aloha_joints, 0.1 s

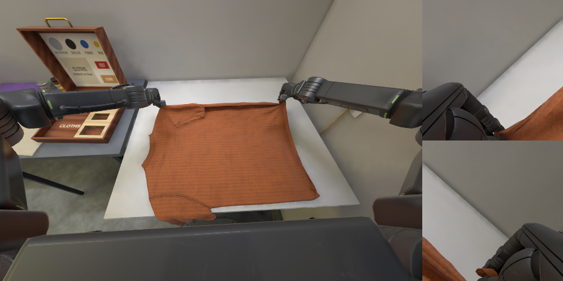R joints 99 58 -121 87 -134 29 -114, 646 -363 875, 24 -1 -97, 97 -5 24, 0, tips 14 28 105, 17 41 105, 3 40 106, -10 38 102, -24 75 92. L joints 96 45 -117 96 35 -44 84, 642 211 874, 24 0 -97, -97 0 -24, 0, tips 12 -30 105, 17 -42 105, 3 -36 104, -11 -38 102, -23 -40 92. Torso joints 666. Base. Head -3 56. Camera 125 -4 1324, 55 -3 -83, -5 -100 0
[1.677, 0.781, -2.047, 1.668, 0.612, -0.777, 1.473, 0.00, 0.012, -0.030, 0.105, 0.017, -0.042, 0.105, 0.003, -0.036, 0.104, -0.011, -0.038, 0.102, -0.023, -0.040, 0.092, 1.720, 1.021, -2.112, 1.515, -2.339, 0.507, -1.994, 0.00, 0.014, 0.028, 0.105, 0.017, 0.041, 0.105, 0.003, 0.040, 0.106, -0.010, 0.038, 0.102, -0.024, 0.075, 0.092, 0.666, 0.000, 0.000, 0.000, -0.052, 0.979]

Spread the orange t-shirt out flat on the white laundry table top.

[1.653, 0.744, -2.049, 1.600, 0.640, -0.747, 1.452, 0.00, 0.015, -0.050, 0.097, 0.016, -0.031, 0.100, 0.004, -0.035, 0.103, -0.011, -0.038, 0.102, -0.023, -0.040, 0.092, 1.673, 0.956, -2.087, 1.444, -2.358, 0.569, -1.906, 0.00, 0.014, 0.050, 0.097, 0.016, 0.030, 0.100, 0.004, 0.034, 0.102, -0.010, 0.039, 0.102, -0.023, 0.075, 0.092, 0.666, 0.000, 0.000, 0.000, -0.052, 0.979]
